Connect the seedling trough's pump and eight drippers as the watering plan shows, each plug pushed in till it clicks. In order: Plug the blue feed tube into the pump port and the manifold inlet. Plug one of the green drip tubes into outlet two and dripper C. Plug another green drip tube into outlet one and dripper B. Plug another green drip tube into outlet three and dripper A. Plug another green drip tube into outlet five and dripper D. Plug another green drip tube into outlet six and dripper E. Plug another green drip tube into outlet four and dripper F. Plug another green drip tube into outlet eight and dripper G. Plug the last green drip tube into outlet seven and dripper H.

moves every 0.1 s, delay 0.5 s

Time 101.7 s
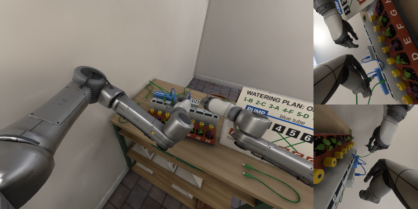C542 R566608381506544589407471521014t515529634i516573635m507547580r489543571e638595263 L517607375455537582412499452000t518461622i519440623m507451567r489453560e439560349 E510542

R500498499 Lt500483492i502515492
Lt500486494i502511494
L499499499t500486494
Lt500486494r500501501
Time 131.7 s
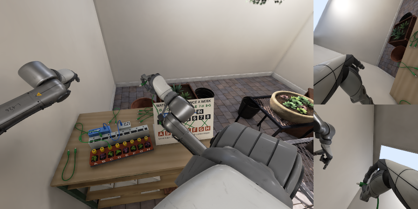C542 R481582388444535575468407519000t518540622i523561624m507549566r489547559e571639302 L388594392459587529476520405073t509510633i516388634m507453580r489457571e385559267 E454542

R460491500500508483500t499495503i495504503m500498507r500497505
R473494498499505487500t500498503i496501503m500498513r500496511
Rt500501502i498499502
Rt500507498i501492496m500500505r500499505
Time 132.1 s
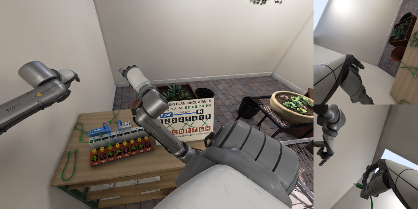C542 R461574392462535586457411517000t519546619i526555621m507549567r489547560e544641316 L388594392459587529476520405073t509510633i516388634m507453580r489457571e385559267 E454542

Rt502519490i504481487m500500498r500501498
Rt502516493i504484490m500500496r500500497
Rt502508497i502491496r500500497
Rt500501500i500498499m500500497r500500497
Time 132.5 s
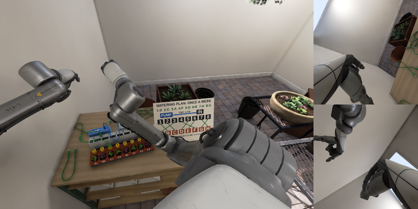C542 R447571393481540590442422522000t519543622i520558624m507547574r489544565e525635327 L389594392459587529476520405073t509510633i516388634m507453580r489457571e385559267 E454542

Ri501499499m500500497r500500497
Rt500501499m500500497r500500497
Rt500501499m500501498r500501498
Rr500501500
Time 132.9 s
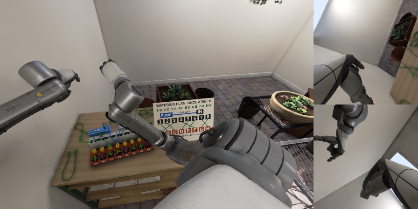C542 R447570393481541589441422523000t519545621i520555623m507547577r489544568e525635328 L389593392459586529476520405073t509510633i516388634m507453580r489457571e385559267 E454542

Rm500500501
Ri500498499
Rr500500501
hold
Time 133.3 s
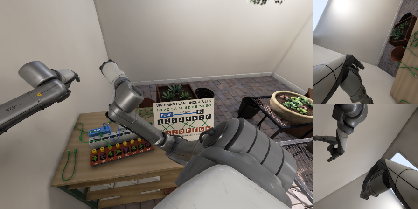C542 R447571393481541589441422523000t519544622i520557624m507547573r489544565e525635328 L389594392459587529476520405073t509510633i516388634m507453580r489457571e385559267 E454542

hold
Rt500501500i500500501
Rt498491507i498512508m500500501
Rt494471514i496535514m500500504r500500502
Rt493462513i497549509m499500506r500499504
Rt493462504i498541500m499500506r500499505
Rt496475498i500521496r500499504
Rt498484497
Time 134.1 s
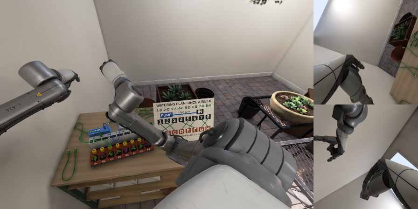C542 R447571393481541589441422523000t519544622i520557624m507547573r489545565e525635328 L389594392459587529476520405073t509510633i516388634m507453580r489457571e385559267 E454542

hold
Rt499495499
hold
B500500499
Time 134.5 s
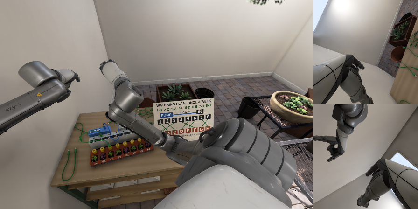C542 R447571393481541589441422523054t511506636i516605636m506547579r489544569e525635328 L389594392459587529476520405073t509510633i516388634m507453580r489457571e385559267 E454542

B501500493
Rt500501500 B503499481
B505498468
B507497455
B509496444
B511495435
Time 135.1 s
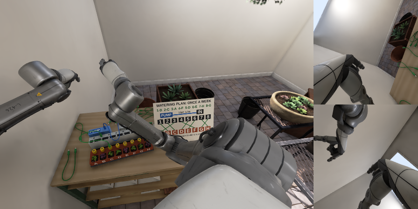C542 R447571393481541589441422523074t509489633i516612634m506547580r489543571e525635328 L389594392459587529476520405073t509510633i516388634m507453580r489457571e385559267 E454542

B512495428
B512494422
B512494419
B513494419
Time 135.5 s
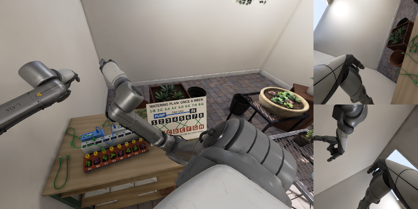C542 R447570393481541589441422523074t509490633i516613634m506547580r489543571e525635329 L389594392459587529476520405073t509510633i516388634m507453580r489457571e385559267 E454542

B512495421
B512495425
B511495432
B510495441
